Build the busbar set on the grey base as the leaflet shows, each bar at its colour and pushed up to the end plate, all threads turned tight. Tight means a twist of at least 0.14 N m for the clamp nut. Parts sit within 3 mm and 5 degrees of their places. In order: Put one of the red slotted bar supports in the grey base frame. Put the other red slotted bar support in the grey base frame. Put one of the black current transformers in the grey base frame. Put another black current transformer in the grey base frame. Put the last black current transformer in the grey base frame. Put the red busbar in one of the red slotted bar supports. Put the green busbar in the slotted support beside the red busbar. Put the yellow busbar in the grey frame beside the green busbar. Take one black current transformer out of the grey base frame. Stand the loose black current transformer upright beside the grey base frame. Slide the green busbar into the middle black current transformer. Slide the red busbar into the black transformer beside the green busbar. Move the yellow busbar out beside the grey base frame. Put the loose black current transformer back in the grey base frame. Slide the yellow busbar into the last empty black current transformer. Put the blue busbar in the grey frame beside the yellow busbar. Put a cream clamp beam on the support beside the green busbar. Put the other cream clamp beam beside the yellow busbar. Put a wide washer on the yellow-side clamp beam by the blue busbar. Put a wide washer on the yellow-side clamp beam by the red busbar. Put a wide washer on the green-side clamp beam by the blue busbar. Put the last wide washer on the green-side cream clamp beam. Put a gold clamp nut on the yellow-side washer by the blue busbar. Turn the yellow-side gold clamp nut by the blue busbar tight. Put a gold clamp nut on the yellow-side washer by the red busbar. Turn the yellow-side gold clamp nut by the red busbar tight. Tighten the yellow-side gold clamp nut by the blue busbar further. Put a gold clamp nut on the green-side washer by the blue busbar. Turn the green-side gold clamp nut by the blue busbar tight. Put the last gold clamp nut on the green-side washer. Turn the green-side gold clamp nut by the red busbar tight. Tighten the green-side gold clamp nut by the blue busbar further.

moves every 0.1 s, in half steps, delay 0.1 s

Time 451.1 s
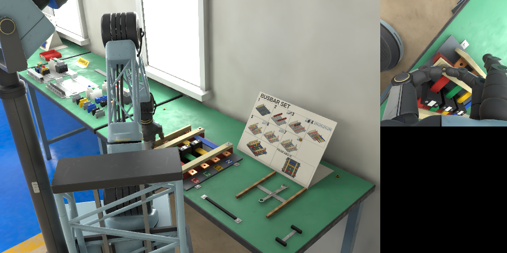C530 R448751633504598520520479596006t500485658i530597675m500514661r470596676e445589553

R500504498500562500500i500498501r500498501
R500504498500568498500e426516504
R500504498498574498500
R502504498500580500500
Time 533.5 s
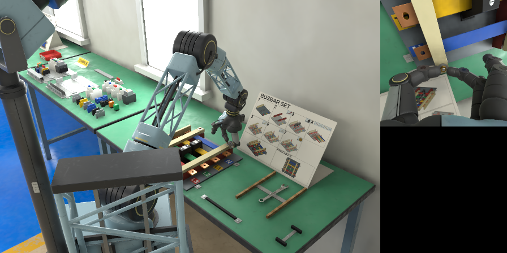C530 R538751644488598517445480581012t500481658i530605671m500517661r470607670e507609555

R502500502502396502500i500514490r500513490
R502500502500396502500t500503500i500510492m500497499r500511492
R500498502500396500500t500505500m500495500
R500500502500404500500
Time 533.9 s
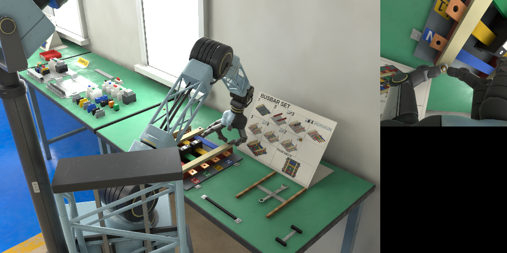C530 R538751644480598506406479528012t500482658i530622659m500517660r470622659e516615554

R500502502500438502500t500504500m500495500
R500502500500482500500t500499500m500495500
R500502498500540500500t500499500m500499500
R500502498500586500500t500501499i500497503m500496498r500498502
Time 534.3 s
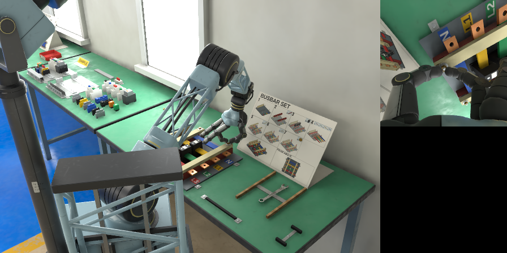C530 R538751644479598496404479483003t500485658i530624657m500512660r470625657e520621556

R500504498500606500500t500504497i500494505m500493496r500494505
R500502498498610500500t500506497i500493506m500491496r500492507
R498502498498606500500i500492506r500492506e444460503
R498502498500600500500i500492506r500492506
